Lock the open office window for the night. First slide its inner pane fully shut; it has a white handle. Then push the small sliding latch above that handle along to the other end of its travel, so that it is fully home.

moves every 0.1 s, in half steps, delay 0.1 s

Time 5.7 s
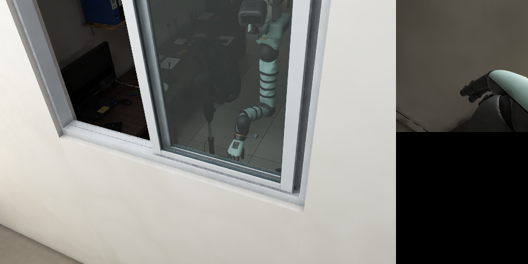C537 R527852634500600500453500412096t515488623i526605624m505606625r484606622l460602603e578825721

hold
B500505500
B499517500
B498533500
B498545500
B498551500
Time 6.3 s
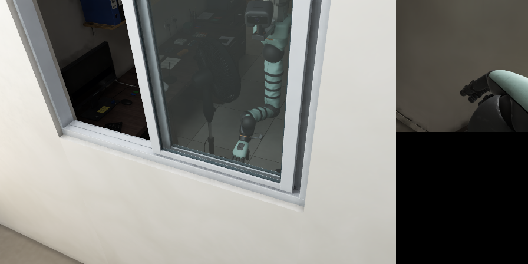C537 R536852630500600500453500412096t515488623i526605624m505606625r484606622l460602603e584825718

B498550500
B498542501
B499529501
B500513500
hold
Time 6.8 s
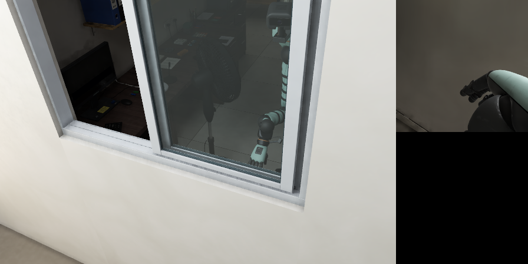C537 R557852619500600500453500412096t515488623i526605624m505606625r484606622l460602603e606825708

hold
hold
hold
hold
R503486495494502500500t500501500i500499500m500499500r500499500l500499500
R506470487487504500500m500498500r500498500l500499501
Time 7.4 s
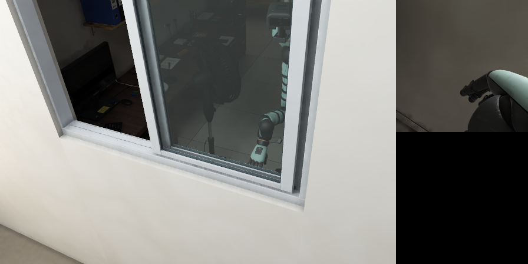C537 R556852620500600500453500412096t515488623i526605624m505606625r484606622l460602603e606825708

R509450478479506501500t500504501i500498501r500497500l500498501
R511430469471508501500t500505501i500496501r500499500l500500501
R514418466466510501500t500504501m500496500r500496500l500498501
R515412461463510497500t500508502i500496501m500499500r501494500l501496502
R515412461463508497500t500521503i499490502m500495501l501496502
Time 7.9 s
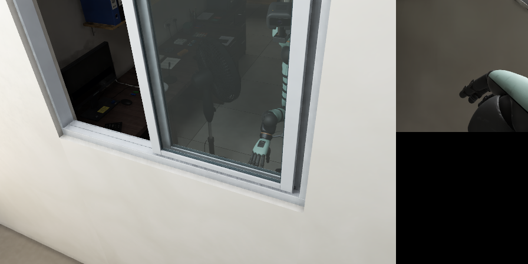C537 R559836612498598478448480417094t515493624i525601626m505604625r484603622l461600604e609825710

R514410460463506497500t500503500i500498500m500498500r500499500
R516410461463506496500t500499499i500498499m500495500r500498500l500498501
R514410460462506494500t500493498m500495500r500495500l501497501
R516412459463504491500t500499499i500498499r500495500l501496502
R513410458463504491500t500502500i500496500m500495500r500495500
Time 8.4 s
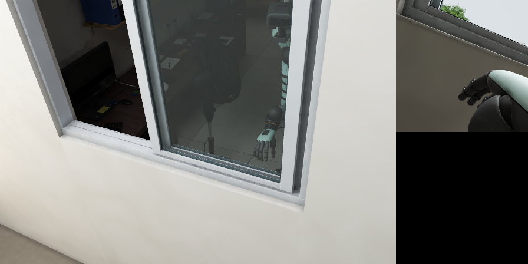C537 R563811600499584446441455432082t515499625i525596626m505598626r485597622l462594607e607825710

R513410458463504491500t500503500i500495500m500496500r500495500l501497501
R515410457463504489500t500504500i499495500m500495500r500495500l501496501
R515412457465504489500i500495500m500495500r500495500l501495501
R515412457464502487500t500504500i500495500m500494500r500495500l501495500
R515412457464502487500i499495500r500495500l501496500
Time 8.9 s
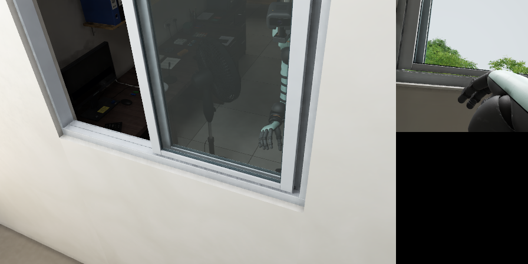C537 R567784587503560420434441453071t515504625i524589625m505591626r485589622l463587609e603825701

R515412455465504484500t500505500i500495500m500495500r500495500l501496500
R516412454467504484500t500507500i500495500m500495500r500495500l501496500
R515412455466504482500t500504500i500495500m500495500r500495500l501496500
R515410455468504479500t500506500i500495500m500495500r500495500l501496500
R516410454468504479500i500495500m500495500r500495500l501496500
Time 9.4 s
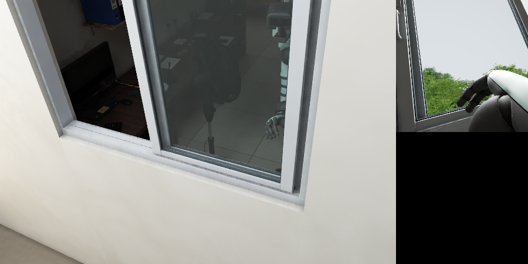C537 R571758573507530405424440475056t515511625i524582625m505583626r486581622l465580609e601822683

R516410454470506478500i500495500m500494500r500495500l501496500
R516410454472506478500t500504500i500495500m500494500r500495500l501495500
R518408452473506475500t500504500i500495500m500494500r500495500l501495500
R516408453475508475500t500506500i500495500m500494500r500495500l501495500
R518408452477508474500i500495500m500494500r500495500l501496500
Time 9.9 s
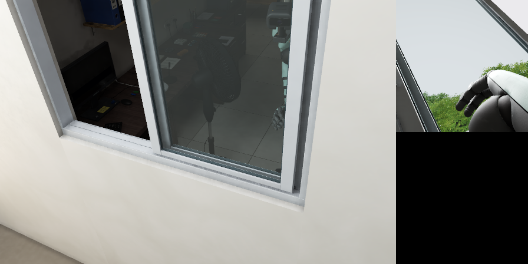C537 R575732560506499400412453495043t515516625i523574625m505574626r487574622l466574609e606812658

R518408454480508473500t500505500i500495500
R520406453484510472500t500505500
R520404451486512471500t500505499m500498499l500499500
R520404451491512472500t500512497i500494498m500496498
R518406454496512474500t500502500i500501500m500499500
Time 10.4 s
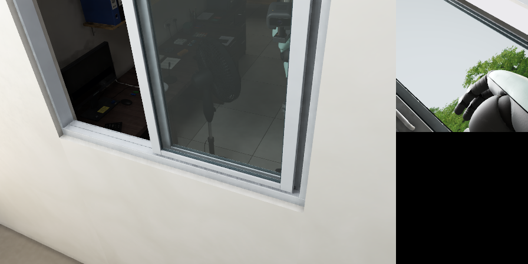C537 R579705547494480402403479511029t515524625i522568625m505568626r487569622l467570609e619788632

R518408454501514477500i500501500m500501500
R516414459506514479500m500502501
R513432470508512485500
R508456480508508491500
R505480490505504496500
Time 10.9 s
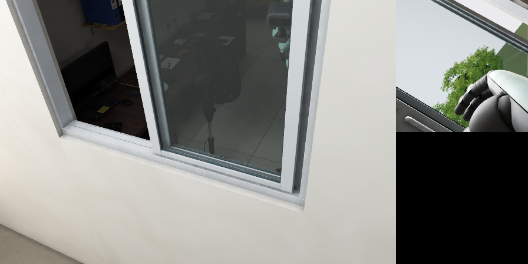C537 R583681535478483404403499523027t515526625i522568625m505568625r487569622l467569609e630752617

hold
hold
hold
R494492487t500503500m500498500r500498500l500498500
R489484474t500502500m500499500r500496500l501497500
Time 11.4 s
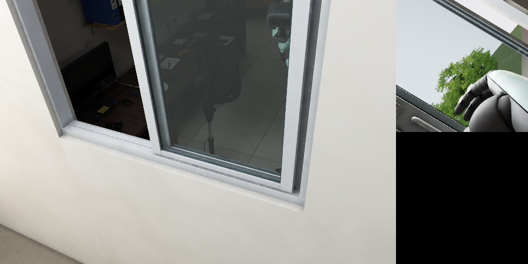C537 R583679534476486404403500525027t515526625i522568625m505568625r487569622l467569609e631746617

R488478464t500510498i500497499m500498499
R488480458t499501500i500500501m500499500r500499500l500499500
R488484458i500500501r500499500l500499500
R491490465t501507498i500497499m500498499r500497500l501496500
R492494471t500500501i500498500m500499500r500498500l500499500
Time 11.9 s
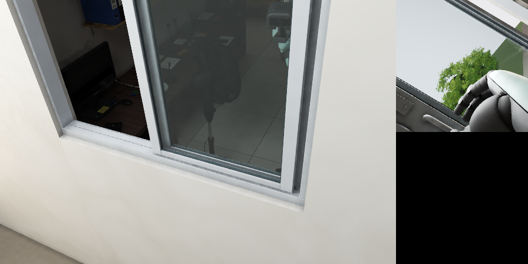C537 R580674524476486404403500525021t515530624i522567626m505566625r488565622l468566609e627737614

R494498477t500503500i500495500m500496500r500496500l501496500
R495498485t499501501i500498501r500495500l501495500
R497500492t500504500i500495500m500496500r500495500l501495500
Rt500504500i499494500m500495500r500495500l501495500
R498498501t500504500r500495500l501495500
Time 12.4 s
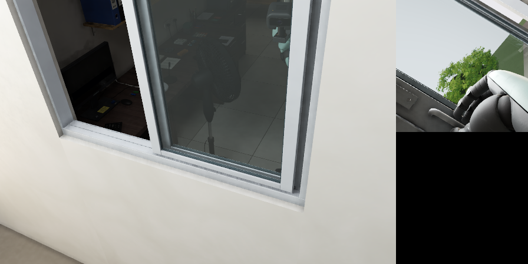C537 R578673518476486404403500525012t515534624i522562626m505562625r488559622l469560609e625732614

R496498501t500499500i499494500m500495500r500495500l501495500
R493500504i499494500m500495500r500494500l501495500
R484500508i499494499m500495500
R471500514m500495500
R453500522t502514496i500495498m500499499r500497500l501497500
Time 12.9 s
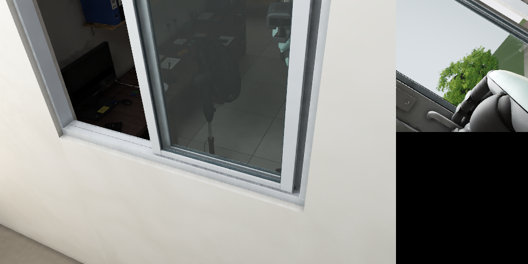C537 R577673519476486404403500524009t514530626i521553626m505554625r489552622l471553609e624733614

R432500531t504535488i499489495m500496497l501497500
R407500544t506555478i499482491m500493495
R391502553t508560474i499484491m500492495
R382502556i499491495
R388502550t508546477i499488493m500498499
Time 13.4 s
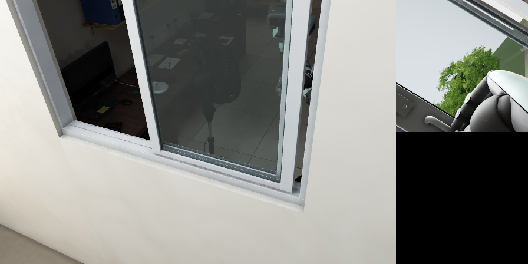C537 R560673528477486404403500524000t513529625i520542621m505547621r489549622l471550609e614741613

R393502546t507543479i499486492r500494497
R391502545t506538483i499488493m500498499
R387502548t505534487i499491495m500499500r500496498
R387502548t505534487i500496498m500501501r500498499
R389502547
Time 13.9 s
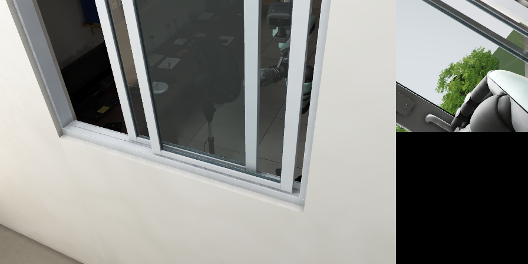C537 R533673543477485404403500523000t513530625i520543621m505547621r489547621l471550609e594747614

R389502547
R389504547
R389504547
R389504547
R389504547
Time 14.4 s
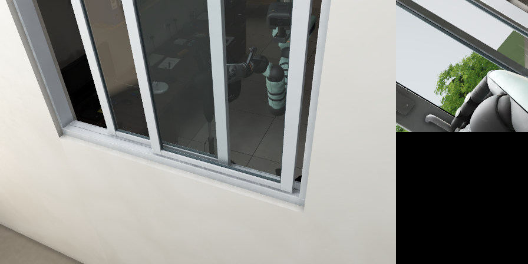C537 R506673556477485404403500523001t513530625i520543621m505548622r489547621l471550609e571751620

R389504547
R389504547
R389504547
R389504547
R394506544
